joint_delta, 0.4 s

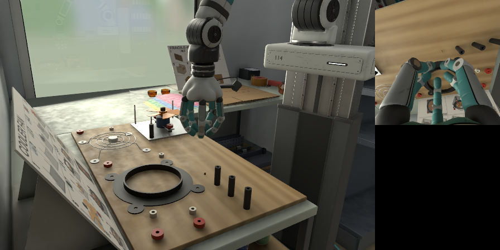R joints 8 33 118 -1 29 -16, 513 -68 961, 0 -1 -100, 99 14 0, 28, tips 0 -22 146, 21 -7 146, 13 18 146, -13 18 146, -21 -7 146. Torso joints 809. Base. Camera 1072 445 1243, -66 -67 -33, -71 70 1

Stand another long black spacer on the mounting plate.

R407524479503500560501t500500500i500499500m500500500r500500500l499500500
